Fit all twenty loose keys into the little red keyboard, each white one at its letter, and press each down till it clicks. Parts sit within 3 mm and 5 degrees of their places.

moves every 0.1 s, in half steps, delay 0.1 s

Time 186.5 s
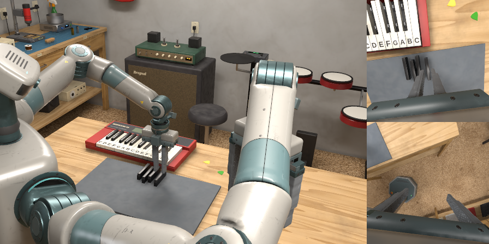C526 R538628419500600500562500422128e513600349 L481715586500600500592500461022e406613607

L500528500500498500500
L500530500
L498526500
L498518500
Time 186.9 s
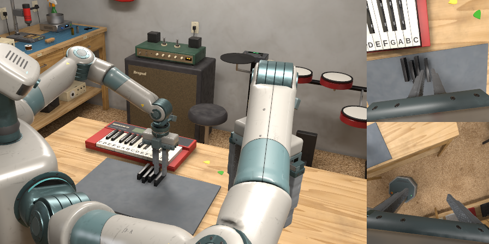C526 R538628419500600500562500422128e513600349 L482719586500600500592500461022e407615607

L496510502
hold
L496502502
hold
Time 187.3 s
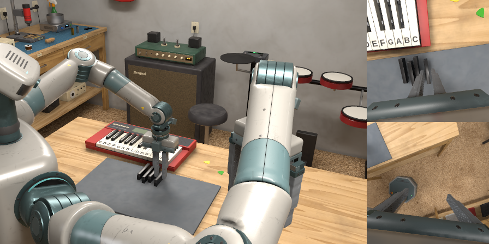C526 R538628419500600500562500422128e513600349 L482721586500600500592500462022e407617607

L498500500500500500478
hold
hold
hold
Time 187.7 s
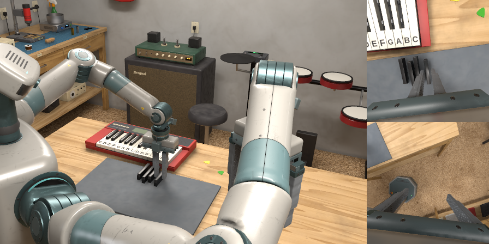C526 R538628419500600500562500422128e513600349 L482722586500600500592500462022e407617607

hold
hold
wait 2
L498466500
L496436502e488464497
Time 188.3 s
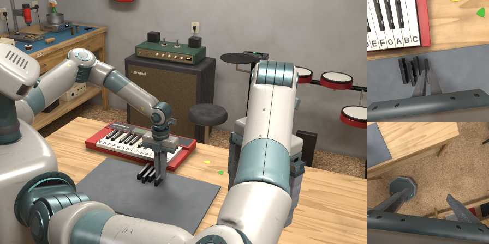C526 R538628419500600500562500422128e513600349 L482722586500600500592500462011e408617607

L495418514e480456498
L489424529500502500500e474462502
L482442561e463480511
L477460590e454496518
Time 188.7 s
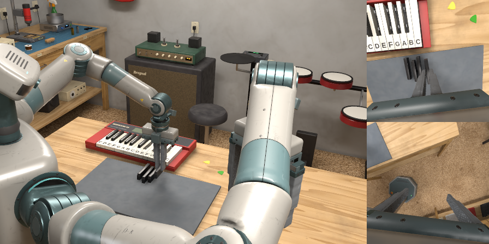C526 R538628419500600500562500422128e513600349 L481712587500600500592500461011e404611607

L471476618500502500500e448510523
L467488633e452520524
L464496641500504500500e456526522
L464498643e464522517
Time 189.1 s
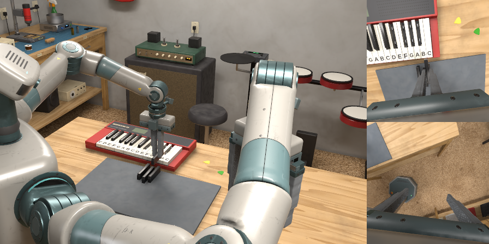C526 R538628420500600500562500422128e513600349 L477707603500600500592500460011e397611610

L464498641
L464500641502504500500
L465502631
L469506616
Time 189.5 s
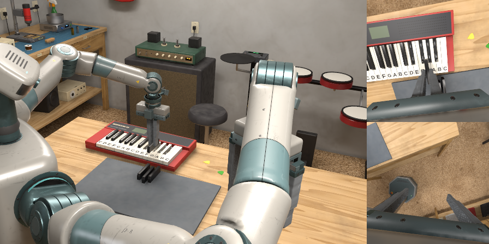C526 R538628419500600500562500422128e513600349 L472707626500600499591500459011e391615612

L477512590
L484518565
L490518537
L494518518
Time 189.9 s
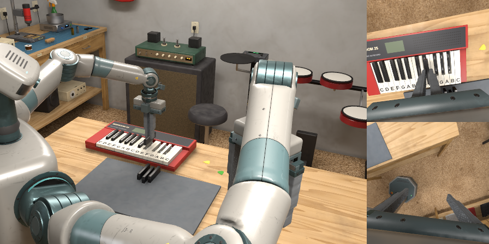C526 R538628420500600500562500422128e513600349 L468708642500600499591500458011e390620613

hold
hold
hold
hold
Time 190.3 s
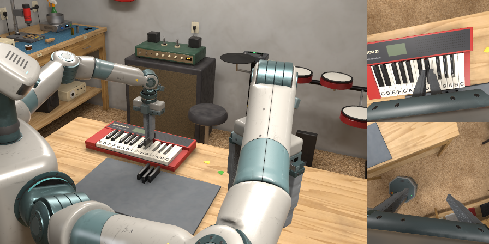C526 R538628420500600500562500422128e513600349 L467711644500600500591500458011e390621613

L498508498
L498516498
L498524498
L498526500
L498526500
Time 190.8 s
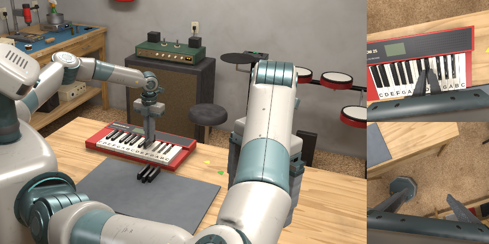C526 R538628420500600500562500422128e513600349 L467713644500600500591500458011e391622614

L498526500500500498500
L496526500
L496528500
L498528500
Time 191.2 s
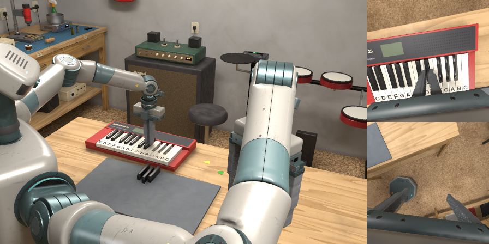C526 R538628419500600500562500422128e513600349 L467718644500600500591500458011e391625614

L498526500
hold
L498524500
L498510502
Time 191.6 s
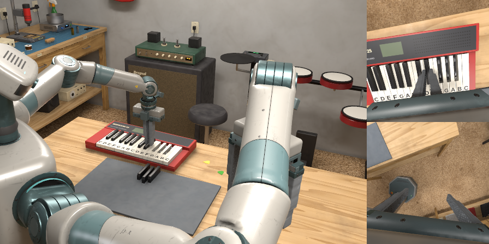C526 R538628419500600500563500422128e513600349 L467718644501600500591500458011e391626614

L498496502
L498492500
hold
L498492500
